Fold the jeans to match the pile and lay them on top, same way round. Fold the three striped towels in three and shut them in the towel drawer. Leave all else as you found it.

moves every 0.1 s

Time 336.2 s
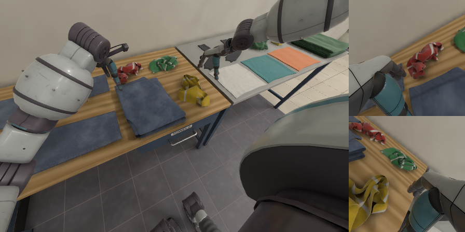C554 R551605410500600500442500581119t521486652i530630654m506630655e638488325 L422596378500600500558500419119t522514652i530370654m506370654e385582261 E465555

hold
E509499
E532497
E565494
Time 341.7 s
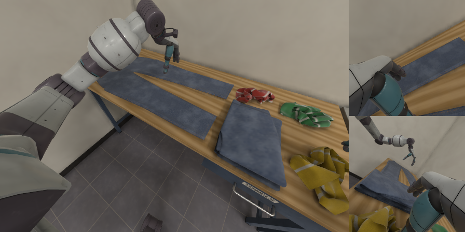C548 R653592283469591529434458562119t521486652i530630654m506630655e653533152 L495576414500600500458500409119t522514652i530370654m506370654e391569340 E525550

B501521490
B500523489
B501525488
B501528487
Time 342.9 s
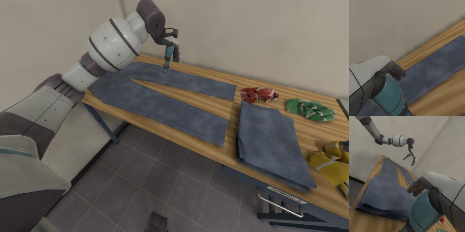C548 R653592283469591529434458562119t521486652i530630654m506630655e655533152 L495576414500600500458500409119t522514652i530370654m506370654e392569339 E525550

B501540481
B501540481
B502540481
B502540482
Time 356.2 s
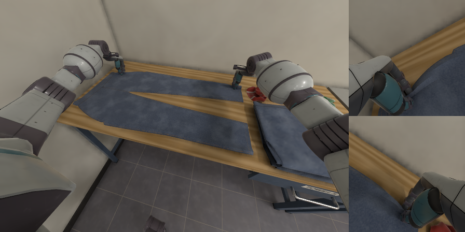C548 R607622429499600500525500597000t522544654i530566655m506562656e609565289 L392622476500600500492500400003t521460653i530434655m506439655e384570337 E525550

Rt501514496i500490497m500494497 L500506500t500500501i500504499
Rt502525491i499484493m501491495 Lt501489498i500507497m500504498
R501506500t503532487i499479490m501489493 Lt502478493i499513494m501508496
Rm501490494 Lt503470489i499518492m501510495
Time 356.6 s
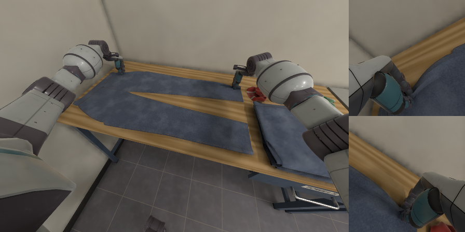C548 R607622429499600500525500597000t522545654i530564655m506560655e609565289 L392621475500600500492500400000t521458653i530438654m506440655e383570337 E525550

L500507501m501509495
hold
Rm502491495 Li500518492
Lt504471489
R501503499 L499504499
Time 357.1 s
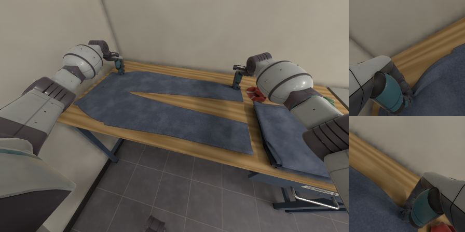C548 R607622429499600500525500597000t521546653i525565655m506560654e609565289 L392622475500600500492500400000t521457653i528439654m507441654e384570337 E525550

R501498496 L498500497t504471489
R500491492 L497494493i501519491
R499482488500500499500 L497487489500501500500
R498476486 L495481487
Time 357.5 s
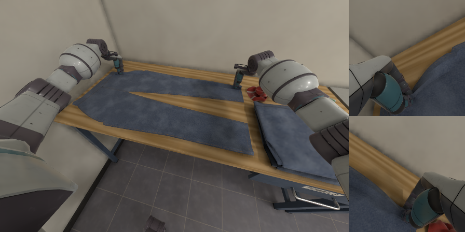C548 R607620426500600500525500597000t521546653i525565655m506560654e613565285 L391620473500600500492500400000t521456653i528439654m507441654e379570333 E525550

R498475484 L495479486500502500500
R497477485 L495480487
R498477485 L496481487500502500500
R498477485e515490489 L496481487
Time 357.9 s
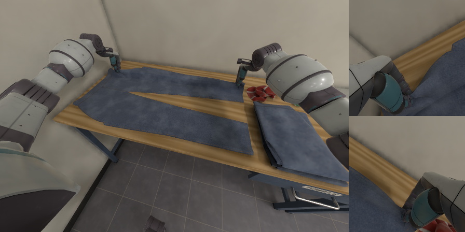C548 R605609419501600500525500597000t521546653i525565655m506560654e620563280 L390611467500600500489500401000t521456653i528439654m507441654e372567328 E525550

R497476485 L495480487500502500500
R497475484 L495480487499502500500
R497476484 L495480487499502500500
R497478484 L495481487
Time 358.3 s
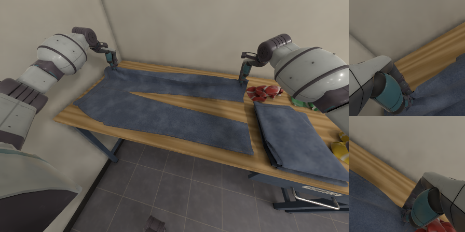C548 R603599413500600500525499597000t521546653i525565655m506560654e625560276 L388602462500600500486500401000t521456653i528439654m507441654e366564325 E525550

R497479483 L495482485500502500500
R496478481 L495482484
R496478480e513489488 L494482484499502500500
R496479480e512490488 L495483483499502499500
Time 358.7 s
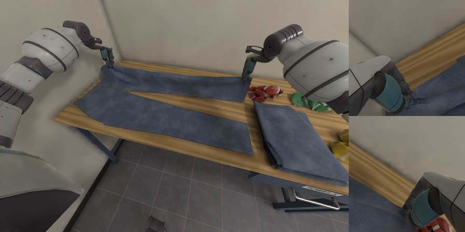C548 R601590405500600500525499597000t521546653i525565655m506560654e630557271 L387595455499600500484500401000t521456653i528439654m507441654e360560320 E525550

R496481480 L494483483500502500500
R495482479 L494484482500502500500
R495482478 L494485482499502500500
R495482478 L494485481499502500500
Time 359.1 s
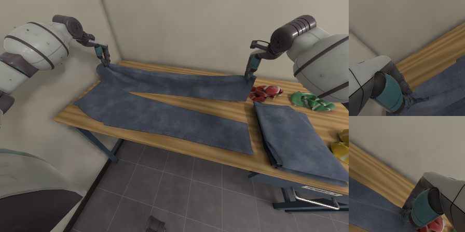C548 R599583396500600500525499597000t521546653i525565655m506560654e635555266 L385589448499600500481500402000t521456653i528439654m507441654e353555313 E525550

R496483478 L494486481500502500500
R496484477 L494486481500502500500
R495485476e511493486 L494487480499502499500
R495485476e510492487 L493487480499502499500
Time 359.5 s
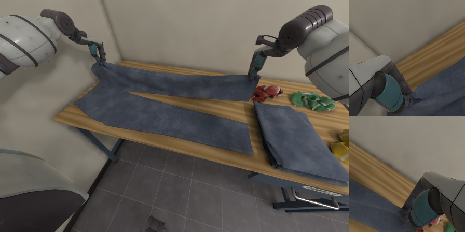C548 R597577387500600501525499597000t521546653i525565655m506560654e639553261 L383584440500600500479500402000t521456653i528439654m507441654e346547306 E525550

R495485476e509493488 L493487480500502500500
R495486476e508494489 L494487480500502500500
R495487476e509495487 L494488479
R496487478 L494489482
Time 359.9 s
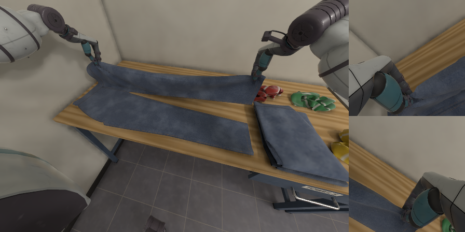C548 R594571377500600500525499597000t521546653i525565655m506560654e643551255 L381579431500600501476500403000t521456653i528439654m507441654e340532297 E525550

R497489482 L495492485500501500500
R498493489 L496495491
L498498496
hold
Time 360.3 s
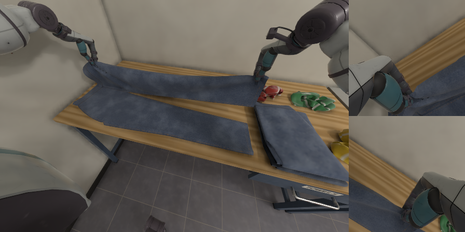C548 R593569372500600500525500597000t521546653i525565655m506560654e645550253 L379577427500600501476501403000t521456653i528439654m507441654e338523293 E525550

hold
hold
hold
hold
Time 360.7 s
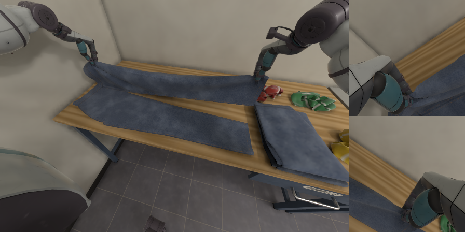C548 R593569372500600500525500597000t521546653i525565655m506560654e645550253 L379577427500600500476500403000t521456653i528439654m507441654e338523293 E525550

hold
hold
hold
hold
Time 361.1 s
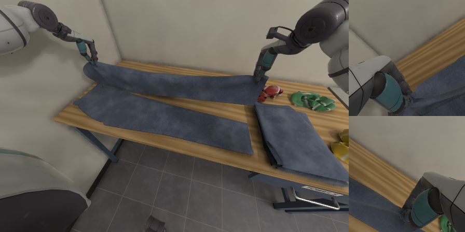C548 R593569372500600500525500597000t521546653i525565655m506560654e645550253 L379577427500600500476500403000t521456653i528439654m507441654e338523293 E525550

hold
hold
hold
hold
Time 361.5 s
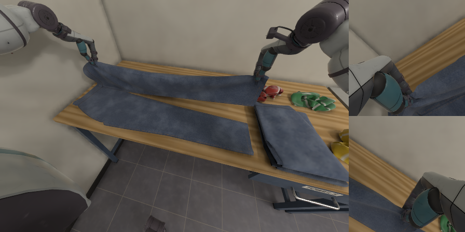C548 R593569372500600500525500597000t521546653i525565655m506560654e645550253 L379577427500600500476500403000t521456653i528439654m507441654e338523293 E525550

hold
hold
hold
hold
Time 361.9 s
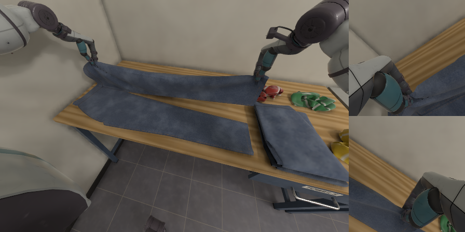C548 R593569372500600500525500597000t521546653i525565655m506560654e645550253 L379577427500600500476500403000t521456653i528439654m507441654e338523293 E525550

hold
hold
hold
hold
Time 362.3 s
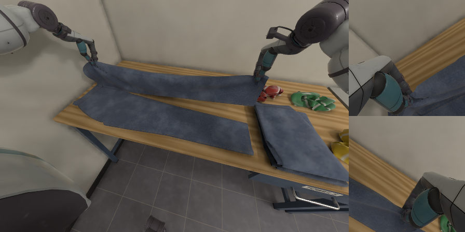C548 R593569372500600500525500597000t521546653i525565655m506560654e645550253 L379577427500600500476500403000t521456653i528439654m507441654e338523293 E525550

hold
hold
hold
hold
hold
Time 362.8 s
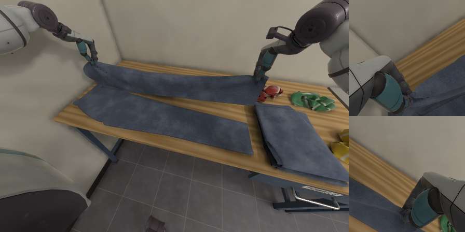C548 R593569372500600500525500597000t521546653i525565655m506560654e645550253 L379577427500600500476500403000t521456653i528439654m507441654e338523293 E525550

hold
R500501494501500499500 L498499496501501500500
R498503488502500499500 L496500490503501499500
R496506481504500499500 L494500483505502498500
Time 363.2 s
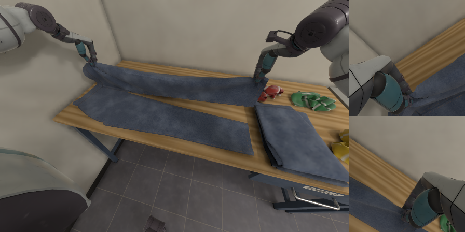C548 R592570369501600502525498597000t521546653i525565655m506560654e646551251 L379577424501600503474503403000t521456653i528439654m507441654e337518290 E525550

R495507476505500499500 L493501478507502498500
R495510475505500499500 L492503476508502498500
R495512476505500499500e510507475 L492505476508502497500
R494513476505500499500 L492507477508502497500
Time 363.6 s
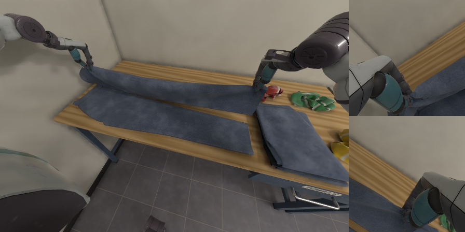C548 R590575360503599510525490596000t521546653i525565655m506560654e649555242 L376579416504599514472515405000t521456653i528439654m507441654e335503279 E525550

R494513477505500498500 L492508478508502497500
R495513477505500498500 L492509478508501497500
R495514477505500499500 L492511477508501497500
R495515477505500499500 L493512477509502497500
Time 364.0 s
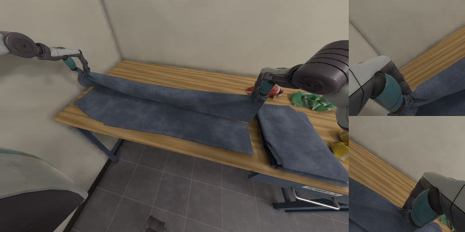C548 R587580351504599516525483595000t521546653i525565655m506560654e652559232 L374582408508597525471526408000t521456653i528439654m507441654e334498268 E525550

R495516478505500499500 L493513478509502497500
R495516480505500498500e505506477 L493514480508502497500
R496515482505500498500 L493514482507502498500
R496513484504500499500 L495513485507502498500e490527477
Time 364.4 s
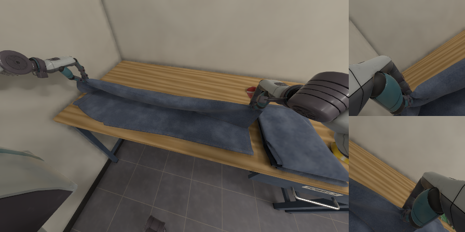C548 R585586343507597524524475594000t521546653i525565655m506560654e654562222 L372588400513592536470538413000t521456653i528439654m507441654e329505256 E525550

R497513486503500499500 L495512487506501498500
R498512488504500499500 L496510489505501498500
R498512488504500499500 L496510489505501498500
R498511489503500499500 L496511489506501498500
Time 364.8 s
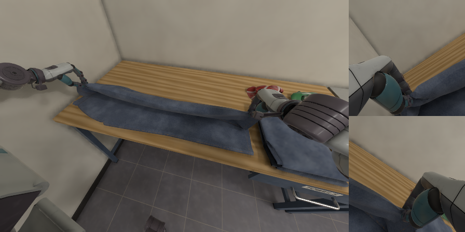C548 R584592338508595529524470592000t521546653i525565655m506560654e655565216 L371593395516589543470546417000t521456653i528439654m507441654e326518247 E525550

R498510489503500499500 L496511490506501498500e495540476
R498511489503500499500 L497511491505501498500e497539478
R498513488503500499500 L496513490505501498500e499542477
R497516487503500499500 L496515488505502498500e501548476
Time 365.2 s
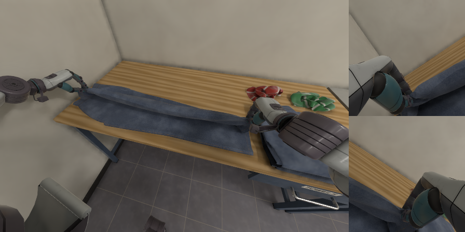C548 R583598333509594534524465591000t521546653i525565655m506560654e655568210 L369599391519584550470554421000t521456653i528439654m507441654e325535238 E525550

R496518485503500499500 L496517487505502498500e504548476
R497520484 L496519488503502499500e505542479
R497517486 L497518489e505532484
R497516489 L498516492500502500500e504522489
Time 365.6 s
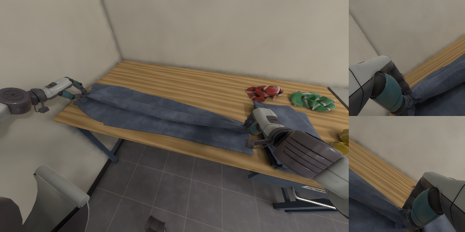C548 R581605327510593536523463590000t521546653i525565655m506560654e654571204 L368606386522582553469557424000t521456653i528439654m507441654e327552230 E525550

R499512493 L498511495e503514494
R500505497 Le502508498
hold
hold
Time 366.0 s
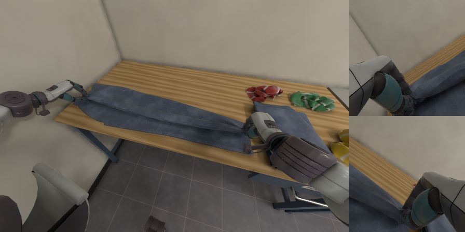C548 R581608326509593536523463590000t521546653i525565655m506560654e654572202 L368608385522582553468557424000t521456653i527439654m507441654e328557228 E525550

hold
hold
hold
hold
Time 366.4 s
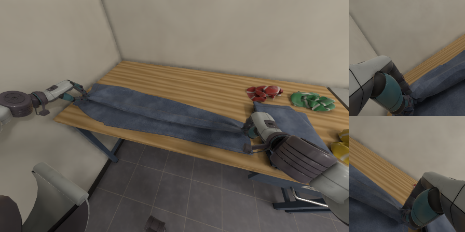C548 R581608326509593536523463590000t521546653i525565655m506560654e654572202 L368608385522582553468557424000t521456653i527439654m507441654e328556228 E525550

hold
hold
R500503497 L499503498499500500500
R499507494499500500500 L498506496498500501500
R498511490498500501500 L497509494498501501500
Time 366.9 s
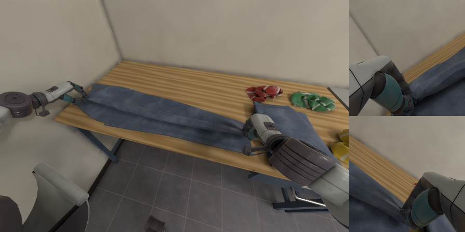C548 R581609324509593535523463590000t521546653i525565655m506560654e654573201 L368610384522583551468556424000t521456653i527439654m507441654e327555228 E525550

R497513487497500501500 L497511492497501502500
R496515485497500501500 L497513491497501502500
R496516486497500500500 L497512492497502502500
R497513489498500500500 L497511493497501501500
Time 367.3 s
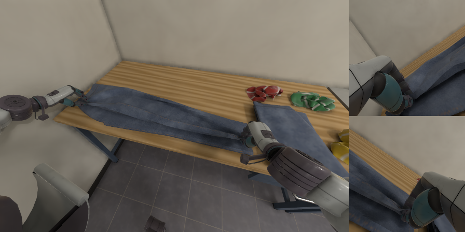C548 R579616318508595531524468592000t521546653i525565655m506560654e654574198 L366615380521586547465552422000t521456653i527439654m507441654e327555227 E525550

R498509492498500501500 L498508495497501501500
R499505495
hold
hold
hold
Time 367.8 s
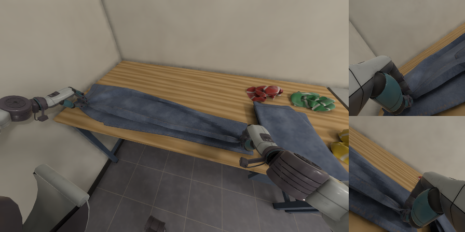C548 R578618316507595530524469592000t521546653i525565655m506560654e653575196 L366617379521587545464550421000t521456653i527439654m507441654e327554227 E525550

R500499500499501500500t504529488i503480491m501491495 L499500500499500500500t504472489i501518492
R500499500498501500500t502518493i504490495m500501498 L499499499498500501500t503483494i502507497m499498498
R500499500497500500500t499494499i501512500m500517501e502495506 L499499500496500502500t501505500i502485501m499484501
R500499500496499501500t497477501i497526501m499534504 L500499500495500503500t500519501i500475501m499470502
